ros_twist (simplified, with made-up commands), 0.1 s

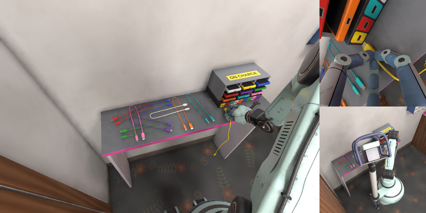R 427 -316 881, 73 0 -68, -68 -2 -73, 1, tips 0 -6 145, 6 7 146, -7 7 147. Base. Head -15 50. Camera 47 190 1525, 62 -17 -77, -26 -97 0

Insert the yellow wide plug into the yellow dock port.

twist: {linear: {x: 0.000, y: 0.000, z: 0.000}, angular: {x: 0.00, y: 0.00, z: 0.00}}
gripper: {position: 0.000}
thumb: {thumb_x: 0.000, thumb_y: 0.000, thumb_z: 0.000}
index: {index_x: 0.000, index_y: 0.000, index_z: 0.000}
middle: {middle_x: 0.000, middle_y: 0.000, middle_z: 0.000}
cmd_vel: {linear: {x: 0.000, y: 0.000}, angular: {z: 0.00}}
head: {pan: 0.00, tilt: 0.00}
